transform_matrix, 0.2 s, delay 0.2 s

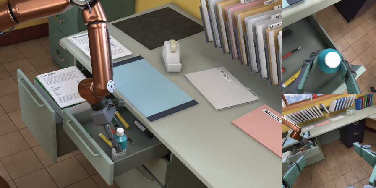R 642 -91 1023, 24 90 -35, 97 -26 1, 138. L 513 550 685, 38 30 -88, 62 -78 0, 55. Camera 1644 -311 1942, -62 52 -58, 60 80 7
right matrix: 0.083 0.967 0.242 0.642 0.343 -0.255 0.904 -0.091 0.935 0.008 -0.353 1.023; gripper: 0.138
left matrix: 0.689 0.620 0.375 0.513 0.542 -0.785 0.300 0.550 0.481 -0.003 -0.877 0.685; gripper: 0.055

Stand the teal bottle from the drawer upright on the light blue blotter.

right matrix: 0.083 0.967 0.242 0.642 0.343 -0.255 0.904 -0.091 0.936 0.008 -0.353 1.023
left matrix: 0.689 0.620 0.376 0.513 0.543 -0.785 0.300 0.551 0.481 -0.002 -0.877 0.743; gripper: 0.051
